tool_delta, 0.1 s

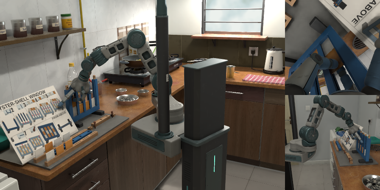R -412 568 1748, -43 87 25, -75 -50 43, 0, tips 0 5 147, 126 0 136, 0 20 158, -127 0 135. Base. Camera 1548, -1 30 95, 100 4 0

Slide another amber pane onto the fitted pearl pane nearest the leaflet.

R500500500500500500509t500488508i500500500m500506499 B500500500
